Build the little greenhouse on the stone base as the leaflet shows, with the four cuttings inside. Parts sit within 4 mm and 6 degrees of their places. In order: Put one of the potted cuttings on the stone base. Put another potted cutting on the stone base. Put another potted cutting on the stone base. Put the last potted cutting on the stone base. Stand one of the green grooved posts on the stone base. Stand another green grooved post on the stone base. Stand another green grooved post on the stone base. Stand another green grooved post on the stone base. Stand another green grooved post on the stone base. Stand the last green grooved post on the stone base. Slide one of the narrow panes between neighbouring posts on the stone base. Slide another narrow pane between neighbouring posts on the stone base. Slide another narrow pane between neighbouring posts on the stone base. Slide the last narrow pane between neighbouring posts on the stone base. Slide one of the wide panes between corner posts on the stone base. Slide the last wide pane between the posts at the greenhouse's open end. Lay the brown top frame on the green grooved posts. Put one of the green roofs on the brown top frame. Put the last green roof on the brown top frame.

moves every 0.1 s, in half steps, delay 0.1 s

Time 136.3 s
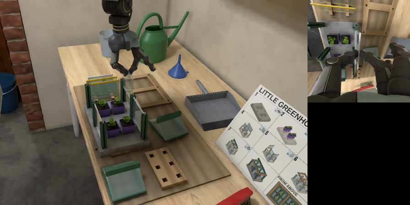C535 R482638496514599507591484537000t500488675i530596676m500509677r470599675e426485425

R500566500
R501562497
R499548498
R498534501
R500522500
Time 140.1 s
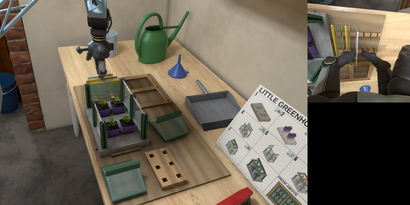C535 R446663534496599511463488592013t500481675i530622660m500517678r470625657e449513444

R499510503
hold
Rt500500501
hold
Rt500501501i500503497m500498500
Rt500504500m500495500
Rt500506500m500495500
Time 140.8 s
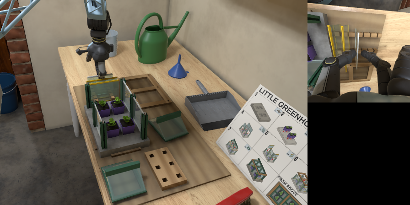C535 R446665535496599511463488592011t500481676i530621660m500516678r470625657e449514445

Rt500506500m500495500
Rt500506500m500495500
Rt500506500m500495500
Rt500508496i500502498m500487494r500497503
Rt500516491i500499501m500475486r500493506
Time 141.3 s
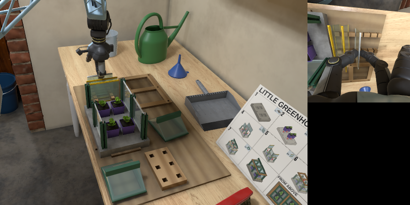C535 R446665535496599511463488592000t500488677i530621660m500511679r470625657e449514445

R500498500t500522487i500495504m500465478r500493506
R500486500i500493506m500467480r500492506
R500470500t500522488i500492506m500466480r500492506
R500450500t500522489i500493505r500492506e500478475
R499434498i500496503r500492505
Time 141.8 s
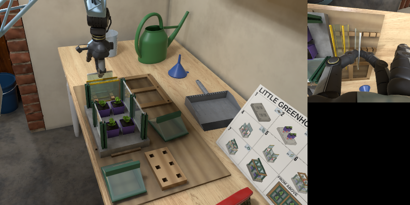C535 R446661535496599511463488592000t500489675i530611668m500509678r470613666e448513444

R499420498501502502500r500492505
R500412500501506502500r500492505
R501418497500518500500i500500499r500492505
R499426496500530500500
R497432491500536500500i500499500
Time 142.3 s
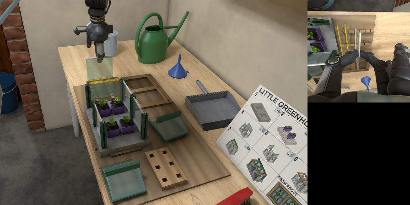C535 R446640535497599512471487595000t500489675i530607671m500509678r470601674e444502435

R498432488500538500500i500493504
R500434481500538500500
R498436477501538502500i500493504
R498438469501538502500
R500440462500538500500
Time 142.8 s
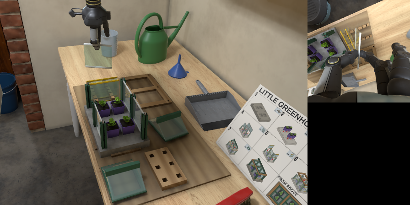C535 R446622530501599514506486599000t500489675i530600674m500509678r470599675e432489427

R499448454500536500500
R498454450500536500500i500498501
R497462444498538501500
R498468439498538501500
R497478436500538500500
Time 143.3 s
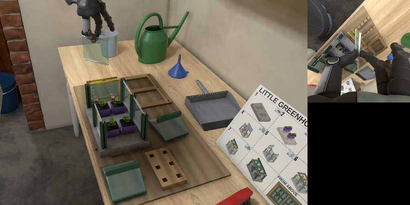C535 R445610517505599513540486591000t500489675i530598675m500509678r470599675e419478416

R498484433500538500500
R497492431500536500500
R497500431498536501500
R499508430497538499500
R498514433499538498500
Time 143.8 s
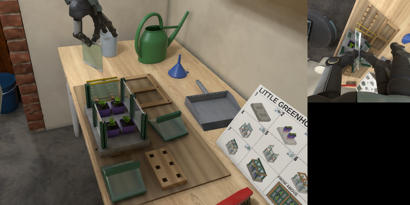C535 R445608499509599511568486572000t500489675i530598676m500509678r470599675e406470406

R497520436500538500500
R498526439500536500500
R499536448498534501500
R498540458497532499500
R498536475499524498500
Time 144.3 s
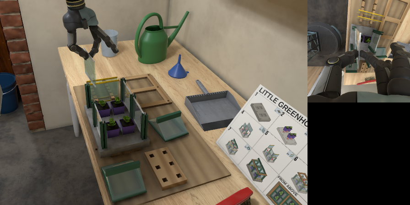C535 R445615484513599507588485545000t500489675i530598676m500509678r470599675e400467402

R499524490500514500500
R499512496
R500504500
hold
hold
R500508500
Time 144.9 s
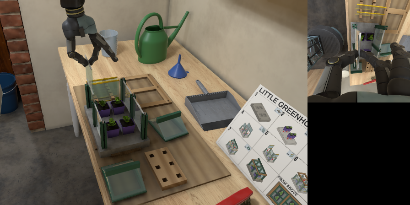C535 R444620481514599506592485537000t500489675i530598676m500509678r470599675e401468404

R500518500
R501524502
R499524503
R498522501
R499520498
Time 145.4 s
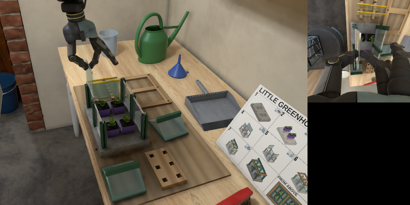C535 R444624482513599505592485537000t500489675i530598676m500509678r470599675e404470407

R502518499
R500514500
R500508500
hold
R499500498
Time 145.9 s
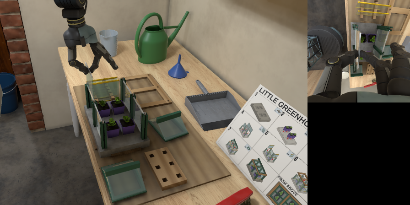C535 R444629482513599506592485537000t500489675i530598676m500509678r470599675e406471410

hold
R500502500
R500514500
R499530498502500499500e519510517
R499552498e528518531
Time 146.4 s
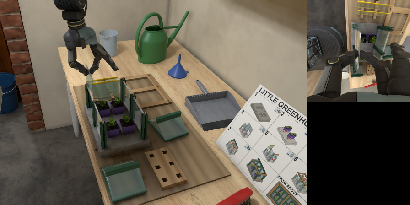C535 R444631482514599506592485537000t500489675i530598676m500509678r470599675e406471411

R500568500502498499500
R500580500
R500578500
R499564498
R499548498
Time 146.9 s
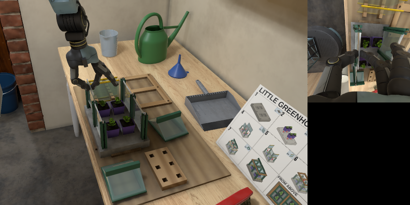C535 R444650482513599506591485538000t500489675i530598676m500509678r470599675e414479424

R499534498
R500522500
R500512500
R500502500
hold
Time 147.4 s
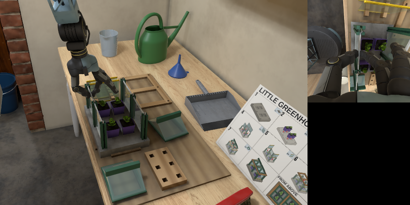C535 R444657482514599507591485538000t500489675i530598676m500509678r470599675e415483432

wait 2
Rt500516492m500473485
R500498500t500506498m500490496
Rt500499500m500500501
R500496500m500501500
R499484498t500500499
R500470500t500500499m500500499
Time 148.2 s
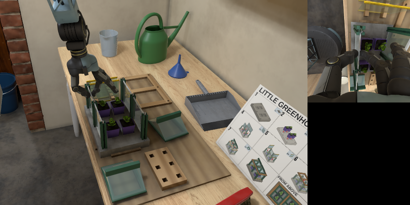C535 R444656482514599507591485538001t500487676i530598676m500511679r470599675e415483431

R500456500500498500500t500498499m500502499
R501450504500492500500t500494500i500509495m500505499r500508495
R503458520498476501500i500516491m500506500r500514491
R506472540499458503500i500516490m500504501r500519487
R510488558499446503500i500512491r500515489
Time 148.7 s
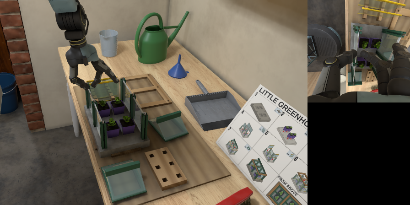C535 R444646483514599508588484545010t500482675i530606671m500516678r470606671e414478422

R510494566499440503500i500506495r500511491e562524495
R509500569500438500500i500507494r500507494e568532500
R511504568500440500500e569536504
R510510566499440503500i500506495e569542510
R509512569499438503500r500501499e570548512
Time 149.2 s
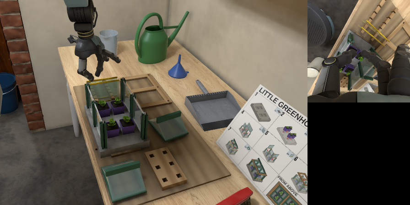C535 R446644500508599512552486584014t500481676i530614666m500518678r470623658e429485421

R509516569500438500500e570554514
R508518567500440500500i500506495e569558516
R510524564500440500500
R508532561500440500500
R506538549502444499500i500505496
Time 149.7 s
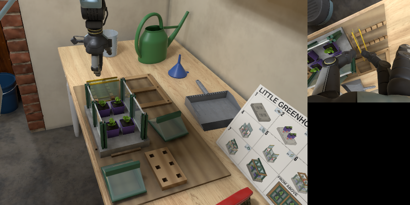C535 R448649518500599512499488599014t500481676i530617664m500518678r470624657e448500427

R504542535502452499500i500505496
R502544518500468500500i500505496
R501542508500484500500i500505496
R498532505
R498522505
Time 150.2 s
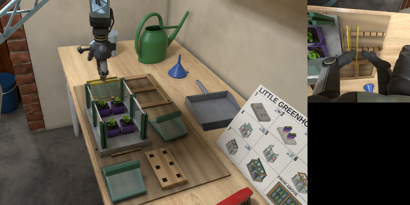C535 R449660526495599510463489592014t500481676i530622659m500518678r470624657e458514433

R498520505
R498518505
R498510505
hold
hold
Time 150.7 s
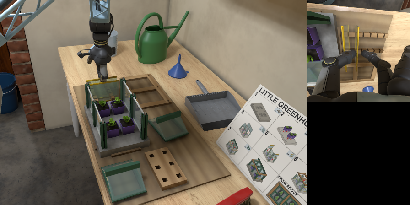C535 R449665528496599511463488592013t500481675i530625657m500518678r470624657e458517436

hold
Rt500502501m500496500
Rt500504501m500494500
Rt500504500m500494499
Rt500500499m500494500
Rt500499500m500494500
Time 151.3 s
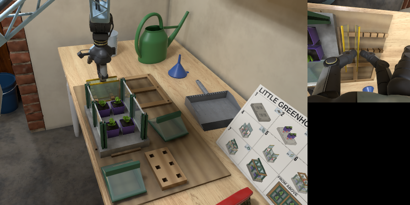C535 R449665528496599511463488592006t500483676i530625657m500513678r470624657e458517436

Rt500501500m500499500
R499492498t500509497i500497502m500490495r500498502
R499478498t500518493i500494505m500478488r500495504
R500460500t500524489i500493506m500468480r500493506
R498442501i500492506r500492506e497474472
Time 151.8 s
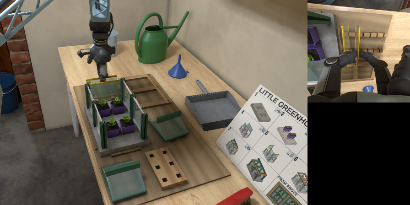C535 R449663528496599511463488592000t500486675i530621659m500508677r470622659e458516435

R498424501i500492506m500467480r500492506
R501406497i500492506r500492506
R502396495i500492505r500492505
R506394487i500492505r500492505
R512402468501500502500i500492505r500492505
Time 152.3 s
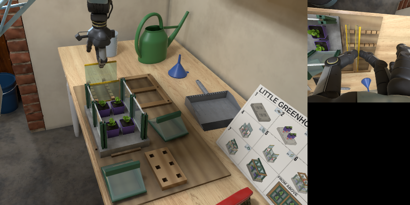C535 R449642528496599511463488592000t500487675i530610669m500508677r470610668e454505426

R520416442i500492505r500492505e489452419
R529432420i500493504r500492504e492454410
R536446407i500496502r500492504e489458407
R538458402
R539466400
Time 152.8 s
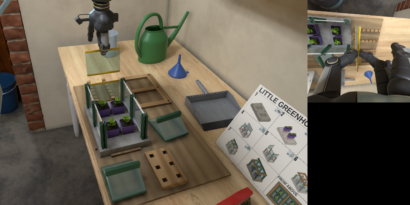C535 R455621512496599512463487592000t500487675i530599675m500508677r470598675e450492405

R539474400501500502500i500498500
R539480400
R539484398i500498501
R539486398
R539490400e465476436
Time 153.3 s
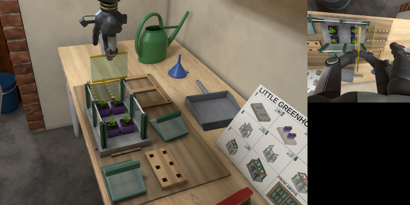C535 R465614486495599514463486592000t500487675i530596675m500508677r470595676e443483382

R539494398e461478444
R538500396499502503500e469484441
R540504395
R541510397
R537520405500500500500
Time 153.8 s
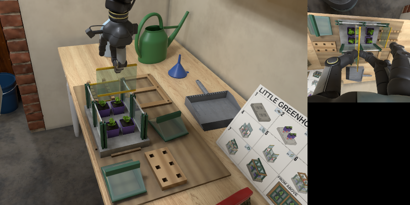C535 R476613458495599514464485592000t500487675i530596676m500508677r470595676e435478365

R528528423
R518530454
R508524480
R501512496
hold
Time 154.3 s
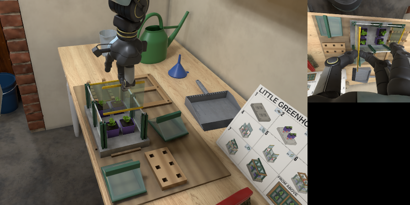C535 R482619442494599514464485592000t500487675i530596676m500508677r470595676e436480355

R500500500
hold
R501502502
R500510500
R502518499497498499500
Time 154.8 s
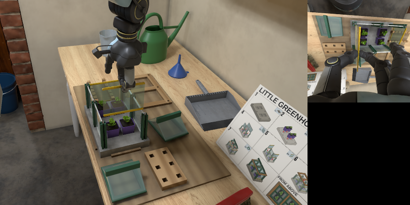C535 R482620442495599514464485592000t500487675i530596676m500508677r470595676e436480356

R503522501
R501522502
R500520500499500498500
R500518500
R500516500
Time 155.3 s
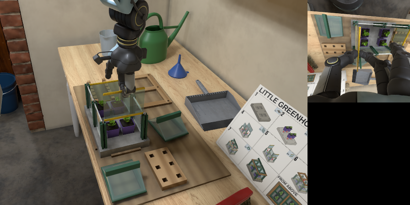C535 R483626442495599512463487592000t500487675i530596676m500508677r470595676e440482358

R500512500
hold
hold
hold
R500514500
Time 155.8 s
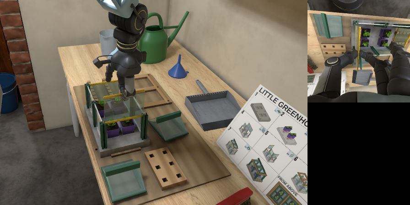C535 R483628442496599512462487592000t500487675i530596676m500508677r470595676e441483359

R500532500
R500554500
R500570500t500522489i500499500m500468481
R500578500e555538517
R500578500e553538520
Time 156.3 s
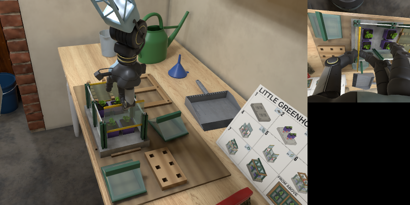C535 R482641442495599512463487592000t500487675i530595676m500508677r470595676e448487362

R500564500e539530522
R498548501502500499500e527520522
R498532501e517512518
R499522498e511510513
R500512500
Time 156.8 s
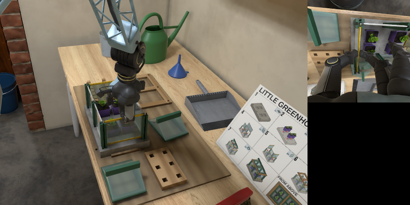C535 R482655442495599513463486592000t500487675i530594676m500508677r470595676e458495367

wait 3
R500498500t500511495m500483492
Rt500499500m500499500
R500498500m500501500
R499496498
R499484498t500500499m500500499
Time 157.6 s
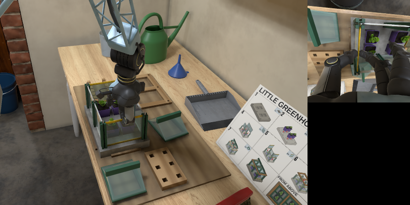C535 R482656442495599513463486592001t500485675i530594676m500510678r470595676e459495368

R499470503t500499499m500500499
R494452519t500495500i500502499m500504500r500502499
R486442539i500515492m500506500r500515492
R475450568498500501500t500497501i500520489r500517491
R466466590i500520488m500503500r500516490
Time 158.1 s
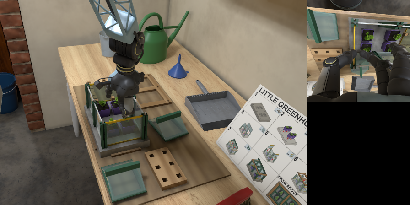C535 R481647446496599513463486592008t500482675i530599674m500513678r470599674e453491367

R463482602i500515489r500515489
R460492605i500510492r500512490
R459498603r500509493e513514574
R461504602i500505496e513518574
R462508604e510520579
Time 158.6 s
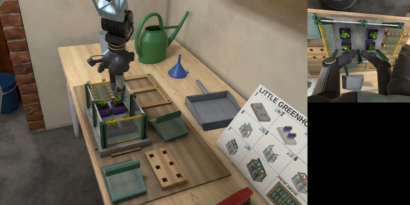C535 R471642471495599512463487592012t500481676i530622660m500516678r470623659e453490385

R460514605e508524584
R461518602i500502498e506526585
R463522600e504530585
R462526598499500498500r500500499e503534588
R464532597i500503497
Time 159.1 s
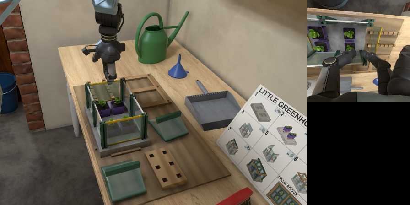C535 R461646499495599511463487592012t500481676i530623659m500516678r470624657e455497407

R467540588r500502498
R474548571
R484550539
R494546515
R499536504
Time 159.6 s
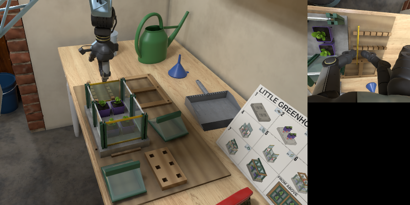C535 R453657519495599510463489592012t500481676i530622659m500516678r470623659e456508428

R498526505
R496518508
R498514505
R499510503
hold
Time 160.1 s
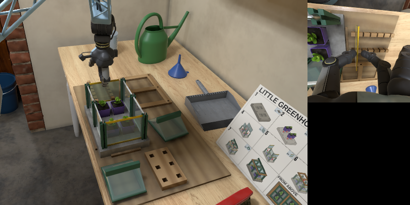C535 R452664521496599511463488592012t500481676i530622659m500516678r470623658e457512433

hold
hold
Rt500502500i500502498m500499500r500502498
Rt500505500m500496500
hold
